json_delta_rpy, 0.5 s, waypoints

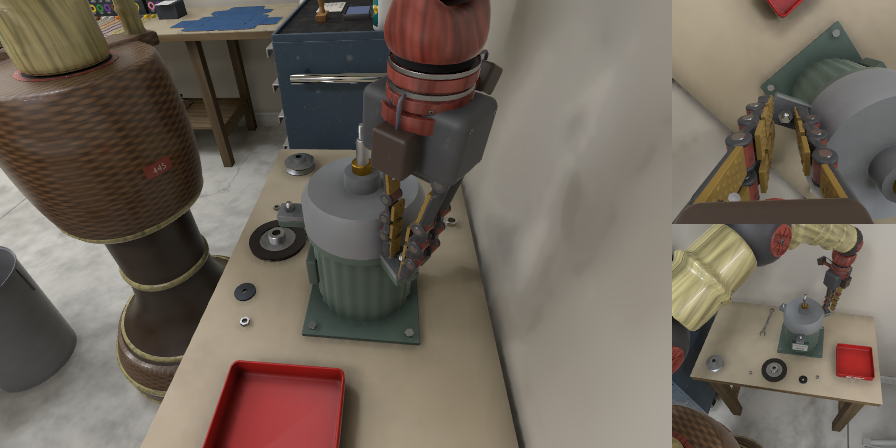R 775 -51 906, -6 4 -100, -98 19 7, 20. Camera 881 -316 1191, -45 60 -66, 83 55 -6

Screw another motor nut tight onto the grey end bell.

{"arm": {"position": {"x": -0.9, "y": 1.3, "z": -7.7}, "rotation": {"roll": 1.7, "pitch": -2.9, "yaw": 45.0}, "grip": 0.07}}
